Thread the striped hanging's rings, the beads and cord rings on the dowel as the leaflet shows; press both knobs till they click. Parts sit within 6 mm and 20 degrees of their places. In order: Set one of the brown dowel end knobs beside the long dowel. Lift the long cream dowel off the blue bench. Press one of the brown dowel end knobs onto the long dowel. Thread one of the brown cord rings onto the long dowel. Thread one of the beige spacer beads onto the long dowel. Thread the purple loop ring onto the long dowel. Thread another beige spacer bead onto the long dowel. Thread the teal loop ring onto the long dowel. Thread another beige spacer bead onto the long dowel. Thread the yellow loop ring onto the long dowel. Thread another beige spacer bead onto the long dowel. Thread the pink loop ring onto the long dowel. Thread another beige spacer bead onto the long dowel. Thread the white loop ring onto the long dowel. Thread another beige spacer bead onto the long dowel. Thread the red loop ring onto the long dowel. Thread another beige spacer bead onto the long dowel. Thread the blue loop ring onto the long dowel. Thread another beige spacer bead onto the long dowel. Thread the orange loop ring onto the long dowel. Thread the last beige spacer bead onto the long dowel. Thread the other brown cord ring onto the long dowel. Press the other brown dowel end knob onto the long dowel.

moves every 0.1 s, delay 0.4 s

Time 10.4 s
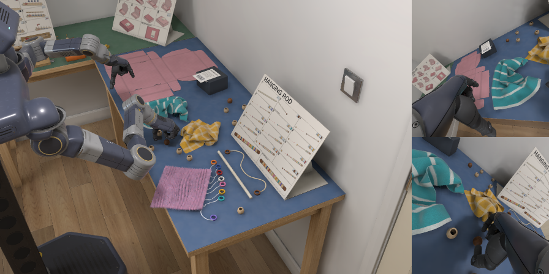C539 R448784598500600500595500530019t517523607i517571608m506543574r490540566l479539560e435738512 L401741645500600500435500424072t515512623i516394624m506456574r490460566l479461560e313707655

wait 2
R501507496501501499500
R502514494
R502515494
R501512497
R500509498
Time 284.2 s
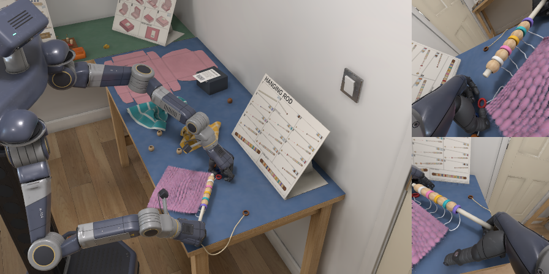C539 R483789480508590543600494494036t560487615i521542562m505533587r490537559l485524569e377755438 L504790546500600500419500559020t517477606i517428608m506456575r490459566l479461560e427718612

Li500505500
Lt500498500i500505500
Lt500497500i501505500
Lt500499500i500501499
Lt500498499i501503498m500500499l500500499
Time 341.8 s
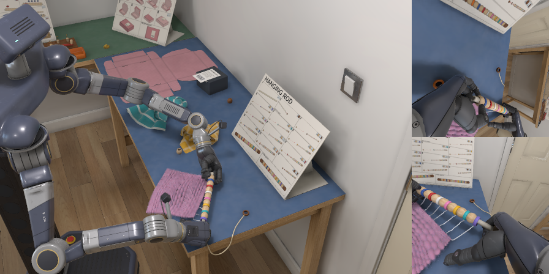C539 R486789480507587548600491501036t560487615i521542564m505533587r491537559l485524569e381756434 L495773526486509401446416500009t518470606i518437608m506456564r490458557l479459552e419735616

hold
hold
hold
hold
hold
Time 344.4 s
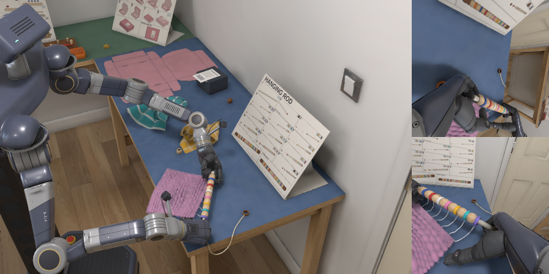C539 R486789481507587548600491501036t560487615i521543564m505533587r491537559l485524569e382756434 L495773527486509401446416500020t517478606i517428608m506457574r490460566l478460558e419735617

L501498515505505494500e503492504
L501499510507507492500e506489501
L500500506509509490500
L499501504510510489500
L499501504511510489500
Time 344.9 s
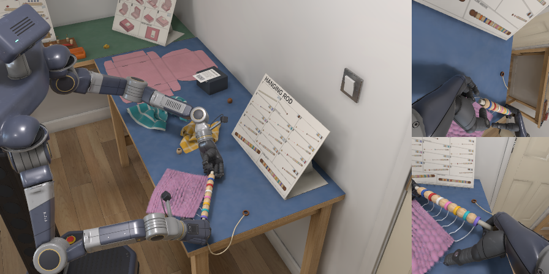C539 R486789481507587548600491502036t560487615i521542564m505533587r491537559l485524569e382756434 L496773535483513402443418499019t517477607i517429608m506457575r490460566l478461559e418734620

L499501503511510489500
L499501503510510489500
L499501503510510489500
L499500503510510489500
L499500503510510489500
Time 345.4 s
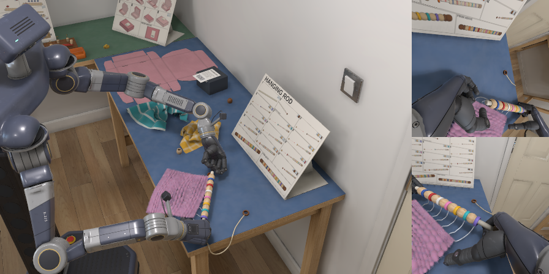C539 R486789481507587548600491502036t560487615i521542564m505533587r491537559l485524569e382756434 L496774539472534410429430496019t517477607i517429608m506457575r490460566l478461560e421728619

L498501503510510489500
L498501502511510489500e504489500
L498501503511510489500
L498501503510510489500
L498501503510510489500
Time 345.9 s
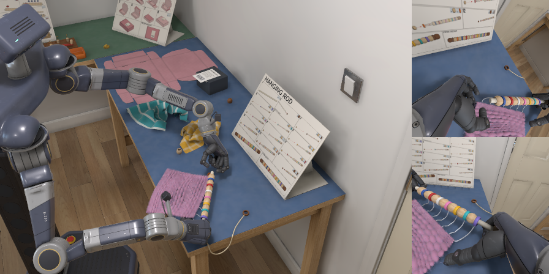C539 R486789481507587548600491502036t560487615i521542564m505533587r491537559l485524569e382756434 L496776541465557426415447499019t517477607i517429608m506457575r490460566l478461560e423724619

L498501502510510489500
L498501502510510489500
L497502502510509489500e503489501
L497502503510509489500
L497501503510510489500
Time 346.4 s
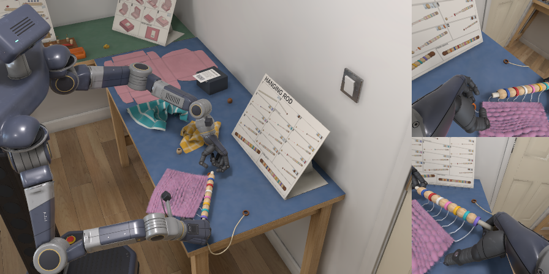C539 R486789481507587548600491502036t560487615i521542564m505533587r491537559l485524569e382756434 L495778543466577446407465507019t517477607i517429608m506457575r490460566l478461560e425719620

L497502503510510489500
L497502503510510489500
L497502502511510489500
L497502502511510489500
L497502502510510489500
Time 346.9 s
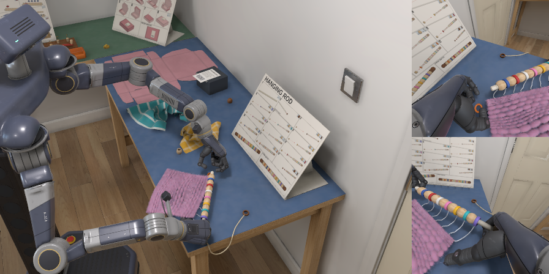C539 R486789481507587548600491502036t560487615i521542564m505533587r491537559l485524569e382756434 L495780545476592468404482520019t517477607i517429608m506457575r490460566l478461560e425714621

L497503503509509490500e502492499
L497502503508508491500
L497501502506506493500
L498501502504504495500
hold
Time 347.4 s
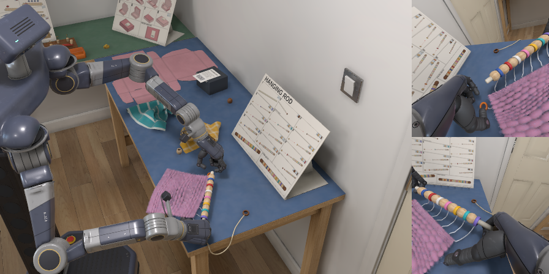C539 R486789481507587548600491502036t560487615i521542564m505533587r491537559l485524569e382756434 L494782547492599491407495536019t517477607i517429608m506457575r490460566l478461560e426710621

hold
L498499500500500500500
hold
L499500500
hold
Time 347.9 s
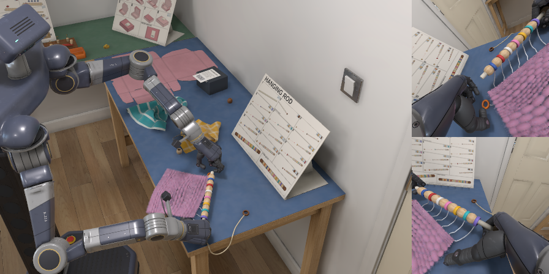C539 R486789481507587548600491502036t560487615i521542564m505533587r491537559l485524569e382756434 L494782548500600500410501543019t517477607i517429608m506457575r490460566l478461560e426709622

hold
L499500500
L500507501
L501515502
L500516502501500500500
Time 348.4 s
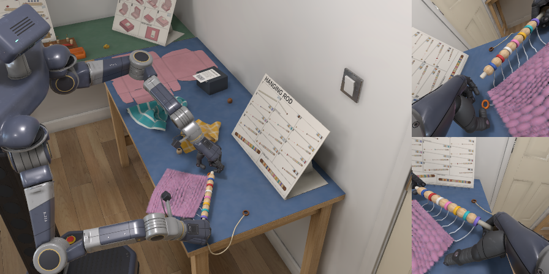C539 R486789481507587548600491502036t560487615i521542564m505533587r491537559l485524569e382756434 L494783548500600500410500543019t517477607i517429608m506457575r490460566l478461560e426709622

L500513502
L500508502500500500500
L499504501
hold
hold
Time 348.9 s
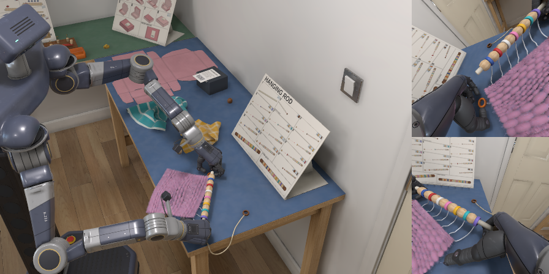C539 R486789481507587548600491502036t560487615i521542564m505533587r491537559l485524569e382756434 L495789549500600501410500543019t517477607i517429608m506457575r490460566l478461560e426713620

hold
Lt500495500i500505500
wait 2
Li501505500
Li501505500
Lt501498500i501505500
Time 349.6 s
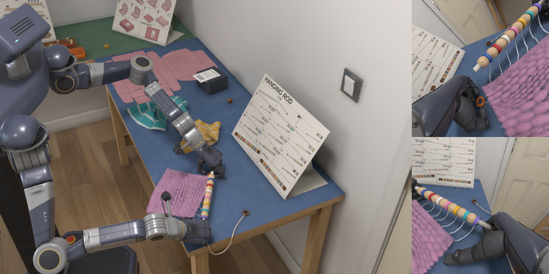C539 R486789481507587548600491502036t560487615i521542564m505533587r491537559l485524569e382756434 L495790549500600500410500543016t517475607i517432608m506457575r490460566l478461560e426713620

Lt501497500i500501500
Lt500499499i500501499m500500499
Lt500498498i500503498m500500497r500500497l501499498
L499500500
Lt500496499i500505499m500500497r500500497l501499497
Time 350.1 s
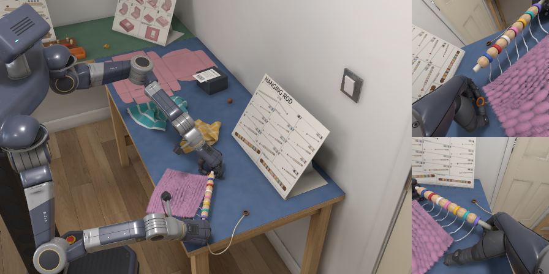C539 R486789481507587548600491502036t560487615i521542564m505533587r491537559l485524569e382756434 L495790549500600500410500543010t517472607i518437608m506457574r490460566l478461560e426713620

Li501505499m500500497r500500497l501500498
Lm500500497l500500498
Lt500497498i501505498m500500497r500500497l500500498
hold
R499499505 L499496500m500500497r500499497l500499498e501495500
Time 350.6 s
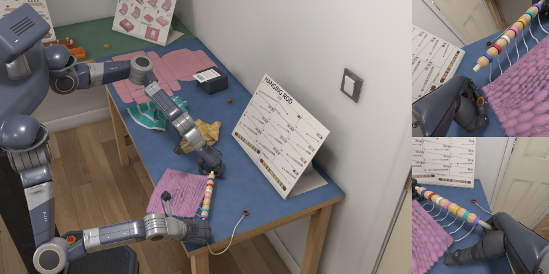C539 R486789481507587548600491502036t560487615i521542564m505533587r491537559l485524569e382756434 L495790549500600500410500543009t517471607i518437608m506457571r490460563l479460557e426713620

R499498513 L499488500e502492500
R499497518500501501500 L499482501498498502500e501490502
R499497517 L499482501496496504500m500499498r500499499l500499499
R499498512 L500487502494494507500
R499499506 L501493502492492510500
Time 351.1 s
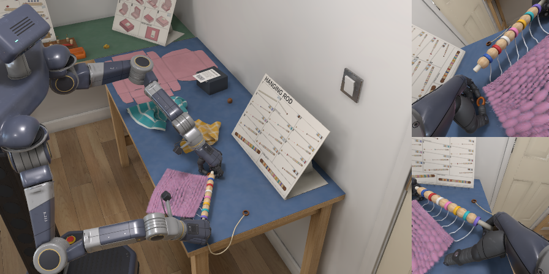C539 R486789483507587548600491501036t560487615i521542564m505533587r491537559l485524569e382757435 L495789549500600500410500543009t518471607i518437608m506457567r490459559l478460554e426712620

R499499503 L501497502491490511500
L501498502491489512500
L501498502490489512500
L501499501490489512500
L501499502490489512500
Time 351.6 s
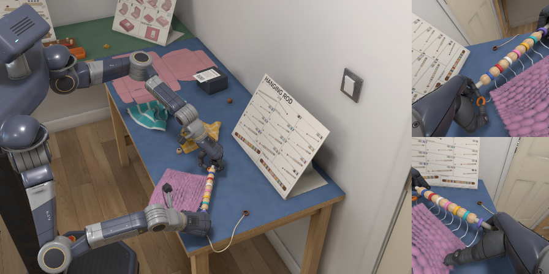C539 R486788489507588548600492500036t560487615i521542564m505533587r491537559l485524569e384757436 L495783549488599489406493533009t518471607i518437608m506456564r490458558l478458553e426711622

L500499502490490511500
L500499503490489511500
L500499503490489512500e500506497
L500499502491490512500
L500499502491490511500
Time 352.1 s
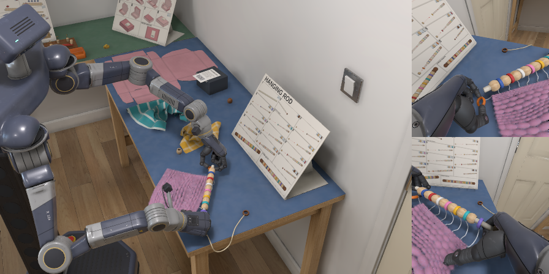C539 R486788489507588548600492501036t560487615i521542564m505533587r491537559l485524569e384757436 L495782549471590467404476517009t518471607i518437608m506456564r490458558l478458553e425716621

L500500502490489511500
L500500502490489512500
L499499502490489512500
R499499500 L499499502490489512500
L500499502490489512500
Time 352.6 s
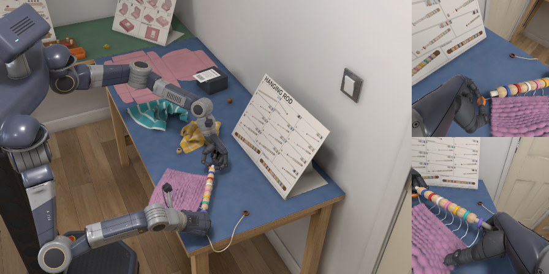C539 R486788489507588548600492501036t560487615i521542564m505533587r491537559l485524569e384757437 L495781549463574445410457504009t518471607i518437608m506456564r490458558l478458553e424720621

L500498501491490511500
L499496501491490511500
L499494502490489512500
L500494502490489512500
L500494501490489512500e499504500
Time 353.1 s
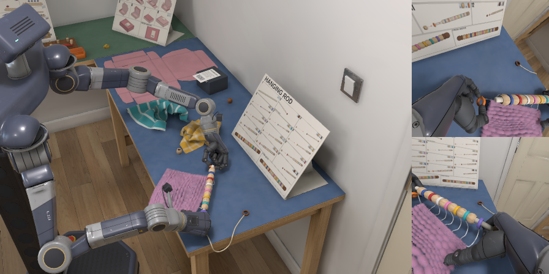C539 R486788489507588548600492501036t560487615i521542564m505533587r491537559l485524569e384757436 L496780549462553424422438496009t518471607i518437608m506456564r490458558l478458553e422725620

L500494500490489511500e498503502
L500494500490490511500
L499493501490490511500
L499494501491490511500
L499495500492492509500
